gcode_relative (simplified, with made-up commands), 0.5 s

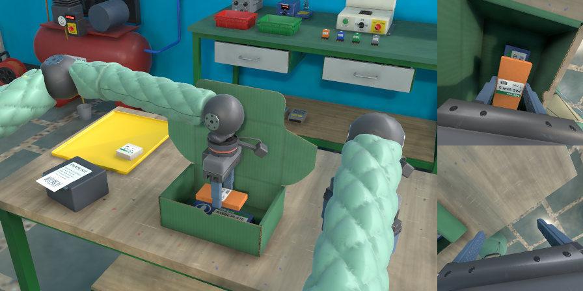R 769 -512 156, 0 0 -100, 0 -100 0, 110. L 748 -176 83, 0 0 -100, -91 -42 0, 53. Base. Camera 173 -826 707, 57 66 -49, 76 -65 1

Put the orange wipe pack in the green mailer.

T2 G91 G1 X-0.4 Y-0.5 Z-32.5 A0.0 B0.0 C0.0 S67.3
